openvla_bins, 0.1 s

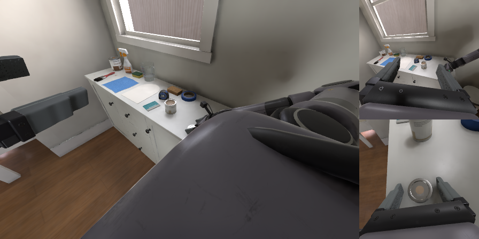R 74 38 652, -54 21 82, 65 -52 56, 86. L -194 -53 174, 26 -53 80, 90 44 0, 94. Camera 1290, 0 -73 -68

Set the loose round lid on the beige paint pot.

128 128 128 128 128 128 155 128 128 128 128 128 128 255
